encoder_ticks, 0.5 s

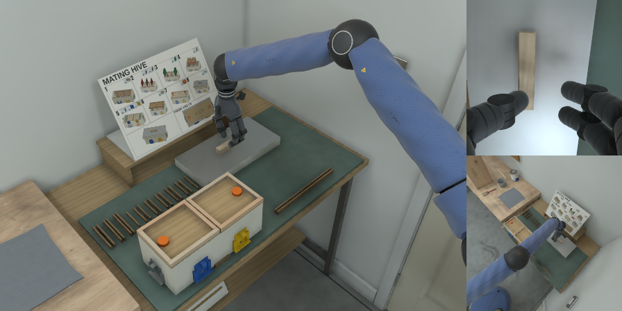R joints 4 117 -66 64 -41 49 -34, 208 -1161 126, -1 3 -100, -22 98 3, 33, tips 0 -29 176, 15 27 178, -15 27 178. Torso joints 624. Base. Camera 818 -18 1189, -36 -65 -66, -87 49 -1
2088,3375,1303,2777,1579,2610,1666,33,0,-29,176,15,27,178,-15,27,178,624,0,0,2048

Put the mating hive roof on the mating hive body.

2063,3339,1298,2712,1598,2630,1642,33,0,-29,176,15,27,178,-15,27,178,624,0,0,2048
